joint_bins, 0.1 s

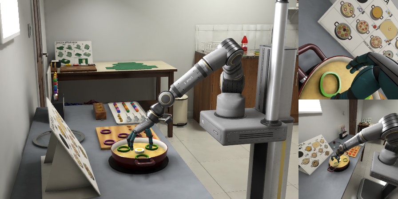R joints -67 48 -51 107 -112 -14 155, 523 183 893, 0 0 -100, 100 -1 0, 62, tips 13 2 105, 18 77 106, 3 76 105. Torso joints 582. Base. Camera 782 1509 1424, -21 -95 -24, -98 21 0

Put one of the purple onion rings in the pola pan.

141 122 132 130 133 130 114 201 128 128 128 128 128 128 128 128 128 128 128 128 128
